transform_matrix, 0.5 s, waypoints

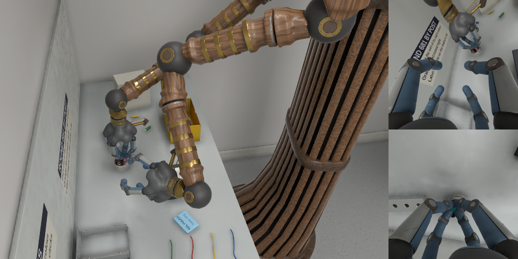R 708 72 55, 1 0 -100, 32 95 0, 8, tips 0 -13 178, 13 0 179, 0 14 179, -14 0 179. L 609 308 199, 73 -57 -37, -63 -78 -4, 79, tips 0 50 179, 50 0 179, 0 -49 179, -50 0 179. Base. Camera 448 1104 1100, -3 -76 -65, -100 -1 5
right matrix: -0.947 0.320 0.006 0.708 0.320 0.947 -0.002 0.072 -0.006 0.000 -1.000 0.055; gripper: 0.008; thumb: 0.000 -0.013 0.178; index: 0.013 0.000 0.179; middle: 0.000 0.014 0.179; ring: -0.014 0.000 0.179
left matrix: 0.266 -0.626 0.733 0.609 -0.260 -0.779 -0.570 0.308 0.928 -0.039 -0.370 0.199; gripper: 0.079; thumb: 0.000 0.050 0.179; index: 0.050 0.000 0.179; middle: 0.000 -0.049 0.179; ring: -0.050 0.000 0.179
base: 0.000 0.000 0.000

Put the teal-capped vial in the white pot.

right matrix: -0.947 0.320 0.006 0.708 0.320 0.947 -0.002 0.072 -0.006 0.000 -1.000 0.061; gripper: 0.013; thumb: 0.000 -0.017 0.178; index: 0.016 0.000 0.179; middle: 0.000 0.017 0.178; ring: -0.016 0.000 0.179
left matrix: 0.266 -0.626 0.733 0.610 -0.259 -0.779 -0.571 0.309 0.928 -0.038 -0.370 0.199; gripper: 0.080; ring: -0.051 0.000 0.179
